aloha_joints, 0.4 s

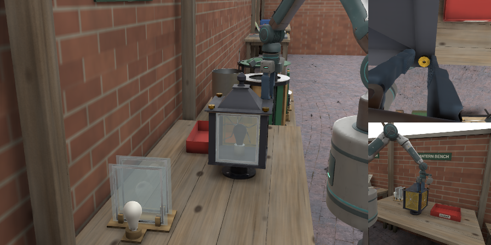R joints 43 34 103 0 43 144, 433 -372 304, 0 0 -100, -11 -99 0, 34. Torso joints 301. Base. Camera 166 1273 684, 35 -89 -29, -93 -36 -1
[0.745, 0.595, 1.799, 0.002, 0.742, 2.508, 0.38, 0.301, 0.000, 0.000, 0.000]

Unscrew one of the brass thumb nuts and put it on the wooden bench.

[0.745, 0.595, 1.796, 0.001, 0.746, 2.509, 0.18, 0.301, 0.000, 0.000, 0.000]
